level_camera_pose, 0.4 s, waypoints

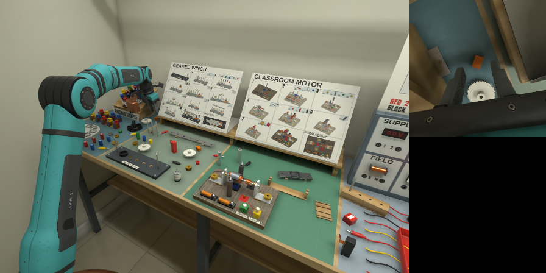R -290 497 1198, 15 97 18, 75 0 -66, 40. Camera 558, 0 49 87, 100 -1 0
R428624549515597518575500434040

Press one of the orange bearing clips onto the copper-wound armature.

R428635551515597518575500434040
